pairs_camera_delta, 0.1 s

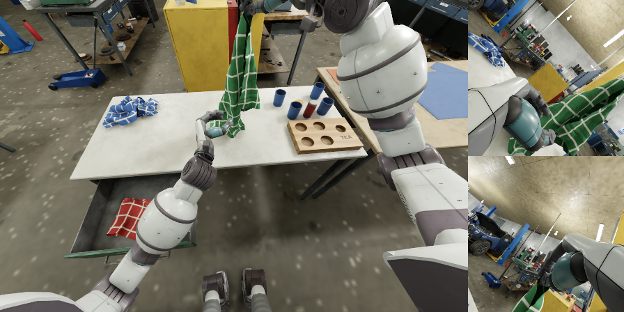R 41 -407 426, -56 -12 82, -44 -79 -42, 0, tips 20 55 153, 33 64 154, 5 64 156. L -38 -146 608, 68 -54 50, 73 57 -38, 32, tips 22 -33 153, 30 -83 154, 6 -87 154. Base. Camera 1444, 0 -55 -84

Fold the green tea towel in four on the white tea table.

R: position x=+0 y=-1 z=-1 grip=+1 thumb thumb_x=+4 thumb_y=+30 thumb_z=-14 index index_x=-4 index_y=-17 index_z=-8 middle middle_x=+1 middle_y=-13 middle_z=-7 | L: position x=-1 y=-8 z=+6 rotation rx=+0.7 ry=+3.3 rz=+4.0 grip=+3 thumb thumb_x=+0 thumb_y=+3 thumb_z=+1 index index_x=+0 index_y=-3 index_z=+0 middle middle_x=+0 middle_y=+1 middle_z=+0 | base forward=+0 left=+0 turn_left=+0.0
